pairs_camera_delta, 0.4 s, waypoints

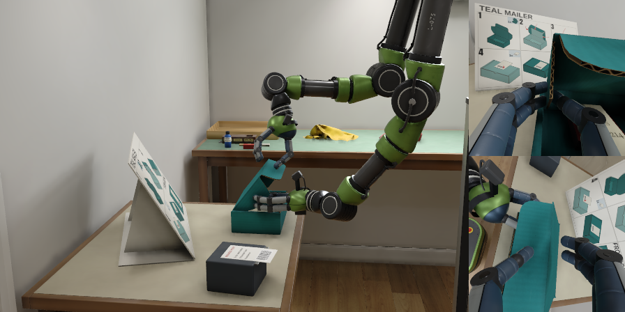R 102 12 1674, -37 87 -32, -90 -42 -11, 38, tips 0 -27 145, 12 28 147, -12 28 146. L 68 127 1605, -98 4 20, 18 -22 96, 0, tips 0 9 145, 12 -5 145, -12 -5 145. Base. Camera 583, -2 -97 -23

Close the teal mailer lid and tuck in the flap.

R: position x=-12 y=+35 z=+11 rotation rx=-2.3 ry=+3.0 rz=-13.2 grip=+3 thumb thumb_x=+0 thumb_y=-1 thumb_z=+0 index index_x=+0 index_y=+0 index_z=+0 middle middle_x=+0 middle_y=+0 middle_z=+0 | L: position x=-1 y=-2 z=+1 rotation rx=+0.0 ry=+0.0 rz=+0.1 thumb thumb_x=+0 thumb_y=-23 thumb_z=-13 index index_x=+0 index_y=+16 index_z=-8 middle middle_x=+0 middle_y=+18 middle_z=-9 | base forward=+0 left=+0 turn_left=+0.0
